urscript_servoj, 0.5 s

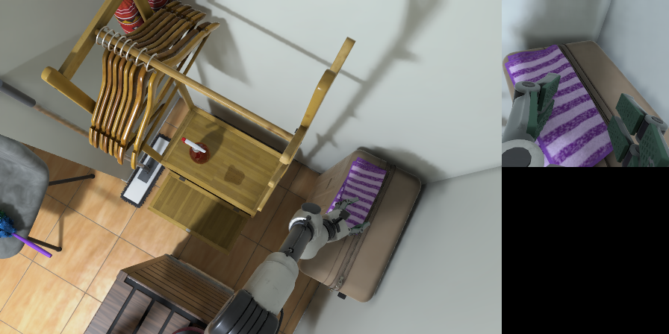R joints 10 35 106 64 -24 135, 904 -316 926, 64 -49 -59, -61 -79 -1, 70. Camera 704 -40 2202, 13 7 -99, 49 -87 1
servoj([0.1730, 0.6034, 1.8452, 1.1227, -0.4259, 2.3614])
rq_move(96)

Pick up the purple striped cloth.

servoj([0.1645, 0.6827, 1.8368, 1.0004, -0.4676, 2.5040])
